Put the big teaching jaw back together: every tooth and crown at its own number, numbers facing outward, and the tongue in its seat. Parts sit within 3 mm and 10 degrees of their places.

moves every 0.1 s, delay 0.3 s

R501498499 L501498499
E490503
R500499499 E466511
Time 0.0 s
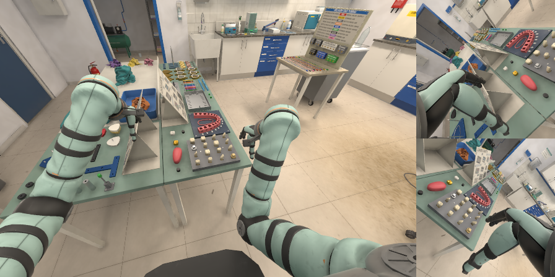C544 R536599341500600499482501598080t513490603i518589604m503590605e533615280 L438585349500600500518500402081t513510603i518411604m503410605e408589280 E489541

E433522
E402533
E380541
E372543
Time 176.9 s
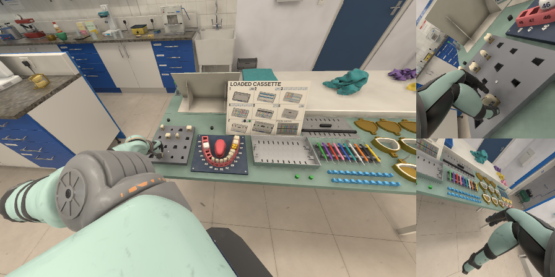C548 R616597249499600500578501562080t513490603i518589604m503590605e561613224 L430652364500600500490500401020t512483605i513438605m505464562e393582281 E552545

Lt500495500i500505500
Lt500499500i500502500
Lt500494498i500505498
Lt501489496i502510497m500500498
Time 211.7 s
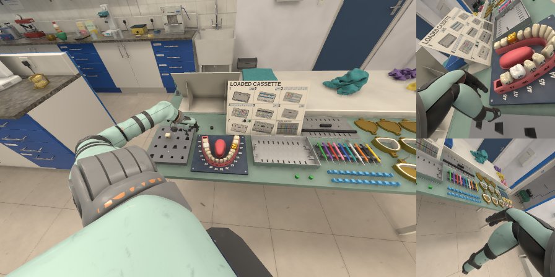C548 R616597249499600500578501562080t513490603i518589604m503590605e560613223 L472637387500600499413500450025t512487605i512435605m505464562e408584317 E552545

L473498506500481500500
L473498507501482500500
L473499507501482501500
L473499506500481501500
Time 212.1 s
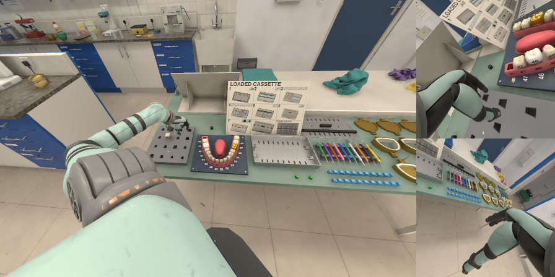C548 R616598249499600500578501562080t513490603i518589604m503590605e560613223 L458637390500600499434500425025t512487605i512435605m505464562e405584312 E552545

L473499506500481500500
L473501506501482500500
L475504506501482501500
L481508504500484501500
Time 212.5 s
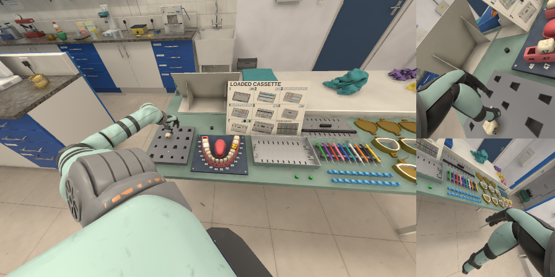C548 R616598249499600500578501562080t513490603i518589604m503590605e561613223 L448638394500600500455500411025t512487605i512435605m505464562e402583309 E552545

L487512502500487500500
L493516501500493501500
L498519500500498501500
L500517499
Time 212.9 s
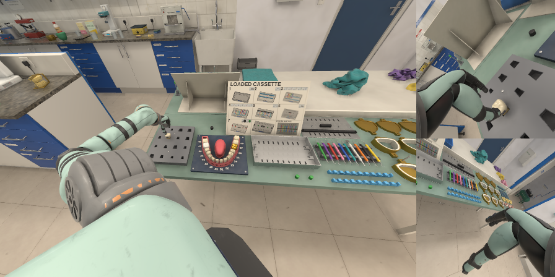C548 R616598249499600500578501562080t513490603i518589604m503590605e561613223 L436640397500600500481500402025t512487605i512435605m505464562e403586307 E552545

L500513498
L500507498
L500503498
L500501499
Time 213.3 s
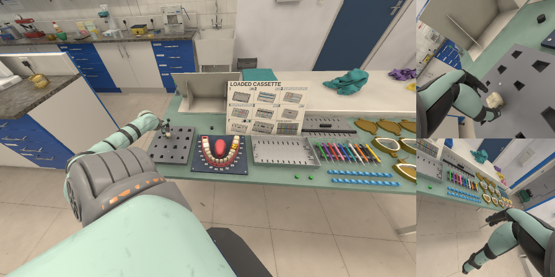C548 R616598249499600500578501562080t513490603i518589604m503590605e561613223 L433648398500600499490499400025t512487605i512435605m505464562e405590307 E552545

hold
hold
hold
L500497499501500500500
